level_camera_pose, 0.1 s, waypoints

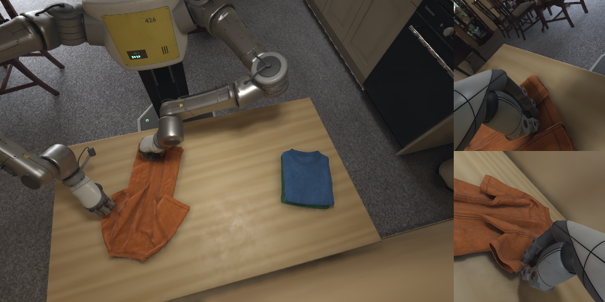R -420 854 219, 2 100 -2, 63 -3 -78, 0, tips 18 46 132, 26 61 135, 6 60 134, -11 57 131. L -268 854 417, 5 100 -1, 99 -5 -10, 3, tips 17 -41 134, 25 -60 136, 6 -60 136, -11 -61 131. Base. Camera 871, 0 89 45, 100 0 0
R395714305502600498563497422000t500500500i500500500m500500500r500500500 L433713354505600499599495490003t500500500i500500500m500500500r500500500 B500500500

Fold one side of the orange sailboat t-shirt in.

Rt500512495i498490496m500497499r500501500 L433714354505600500599495490004t500501500i500498501m500499501
